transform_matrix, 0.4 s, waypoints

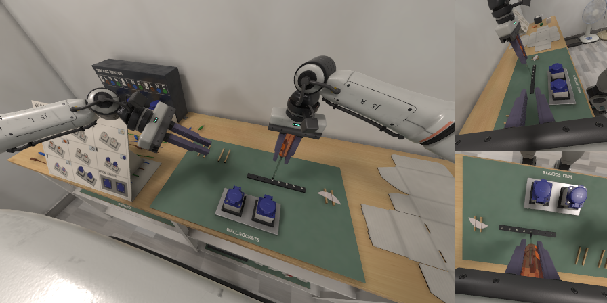R 507 -43 164, 0 0 -100, 0 100 0, 25. L 431 187 215, 26 -79 -55, -96 -18 -19, 20. Base. Camera 146 25 545, 64 21 -74, 31 -95 0
right matrix: -1.000 0.000 -0.002 0.507 0.000 1.000 0.000 -0.043 0.002 0.000 -1.000 0.164; gripper: 0.025
left matrix: -0.047 -0.965 0.259 0.431 -0.580 -0.185 -0.793 0.187 0.813 -0.187 -0.551 0.215; gripper: 0.020
base: 0.000 0.000 0.000

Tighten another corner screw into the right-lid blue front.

right matrix: -1.000 0.000 -0.002 0.507 0.000 1.000 0.000 -0.044 0.002 0.000 -1.000 0.231; gripper: 0.000
left matrix: -0.047 -0.965 0.259 0.431 -0.580 -0.185 -0.793 0.187 0.813 -0.188 -0.551 0.215
